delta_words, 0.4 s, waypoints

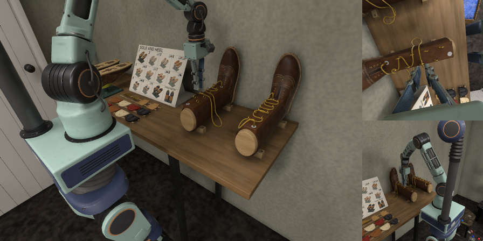R 48 348 822, 1 100 1, -66 1 -75, 16. Base. Camera 534, -4 54 84, 100 8 0

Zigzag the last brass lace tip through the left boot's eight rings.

R left 4 down 24 away 4 tipaway 0 B500500500
